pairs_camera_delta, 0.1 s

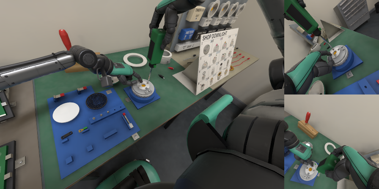R 55 -177 338, -15 63 77, -43 -74 52, 36, tips 16 20 124, 24 71 126, 6 71 125, -10 43 56, -22 42 51. L -66 -41 471, 2 54 84, -83 48 -29, 0, tips 33 -78 95, 29 -111 121, 5 -40 64, -10 -37 59, -22 -38 55. Base. Head -35 39. Camera 1185, 14 -63 -77

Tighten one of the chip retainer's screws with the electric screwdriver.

R: position x=+0 y=+1 z=+2 grip=-15 thumb thumb_x=+3 thumb_y=+30 thumb_z=-8 index index_x=-2 index_y=-15 index_z=-4 middle middle_x=+0 middle_y=-15 middle_z=-5 ring ring_x=+0 ring_y=+0 ring_z=+0 little little_x=+1 little_y=+0 little_z=+0 | L: position x=-1 y=+3 z=+3 rotation rx=-0.6 ry=-0.8 rz=+0.6 thumb thumb_x=-1 thumb_y=-1 thumb_z=+0 index index_x=+0 index_y=+4 index_z=+2 middle middle_x=+0 middle_y=+0 middle_z=+0 ring ring_x=+0 ring_y=+0 ring_z=+0 little little_x=+1 little_y=+0 little_z=+1 | base forward=+0 left=+0 turn_left=+0.0
